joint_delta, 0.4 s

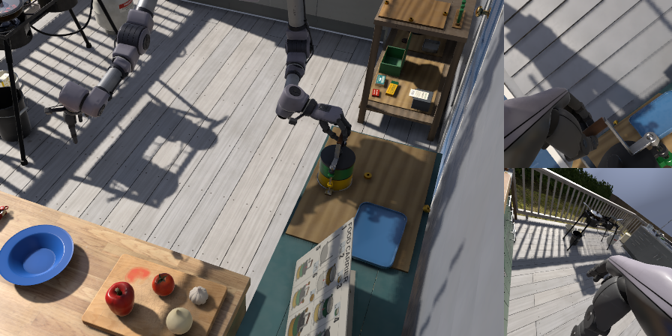R joints 53 6 33 -20 -109 142, 576 -420 260, 13 -3 -99, -84 -53 -9, 96, tips 15 -12 123, 26 105 124, 5 106 125, -16 106 122, -40 102 103. L joints -10 7 93 -65 -78 92, 374 476 219, 10 55 -83, -17 -81 -56, 12, tips 15 -32 123, 22 -59 125, 5 -59 125, -12 -43 56, -28 -40 51. Torso joints 708. Base. Camera 1830 454 1500, -69 -14 -71, -20 98 1

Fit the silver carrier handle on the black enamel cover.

L500497478492514519488t502483495i499509497m500509496r500500500l500500500
